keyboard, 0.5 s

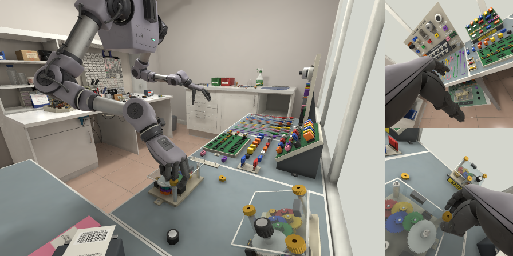R -56 305 438, -1 100 -1, 86 0 -51, 30, tips 15 24 124, 22 69 126, 5 69 125, -11 40 64, -27 37 58. L 57 201 1205, 23 97 -5, -95 24 22, 96, tips 15 12 123, 26 -105 124, 5 -106 125, -16 -106 122, -40 -102 103. Base. Camera 391, 0 31 95, 100 1 0

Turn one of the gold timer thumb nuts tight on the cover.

R> a2 s1 q48 x1
